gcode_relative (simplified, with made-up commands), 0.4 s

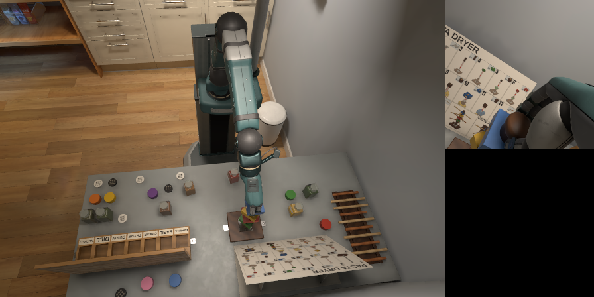R 660 48 336, 2 14 -99, 99 -13 0, 21, tips 11 28 123, 20 65 125, 4 63 124. Base. Camera 896 -115 1115, -50 9 -86, 11 99 3

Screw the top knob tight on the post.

G91 G1 X0.0 Y-0.3 Z3.5 A2.9 B-0.6 C-4.3 S6.4
M100 (thumb) 1.4 0.3 0.0
